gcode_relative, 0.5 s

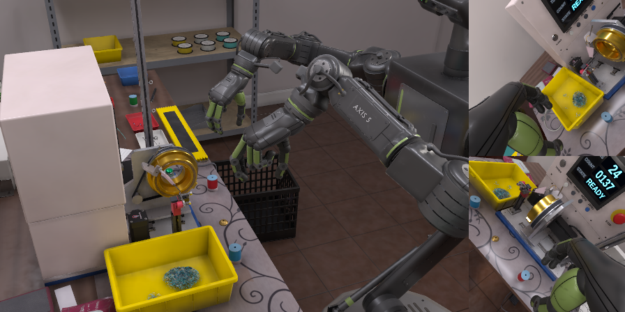R 440 -317 193, -1 -1 -100, 96 29 -2, 52, tips 15 13 125, 24 78 126, 6 81 125, -10 40 66, -21 39 60. L 503 57 285, 6 4 -100, -97 23 -5, 52, tips 15 -13 125, 24 -78 126, 6 -81 125, -9 -40 67, -21 -39 60. Camera 826 804 811, -29 -81 -52, -94 34 0

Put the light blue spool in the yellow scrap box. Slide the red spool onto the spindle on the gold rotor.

T1 G91 G1 X22.2 Y-0.6 Z-58.3 A0.0 B0.0 C-7.5 S36.7
T1 M100 (thumb) 0.1 7.7 -0.5
T1 M100 (index) -0.5 -3.7 -0.4
T1 M100 (middle) -0.1 -5.8 -0.4
T1 M100 (ring) 0.0 0.4 -1.3
T1 M100 (little) -0.4 0.3 -1.3
T2 G91 G1 X-15.2 Y-35.6 Z-50.7 A4.4 B-3.2 C-19.3 S45.3
T2 M100 (thumb) 0.1 -2.3 0.0
T2 M100 (index) -0.2 0.8 0.0
T2 M100 (middle) 0.0 3.0 0.1
T2 M100 (ring) -0.3 0.1 -1.0
T2 M100 (little) -0.2 0.0 -0.9
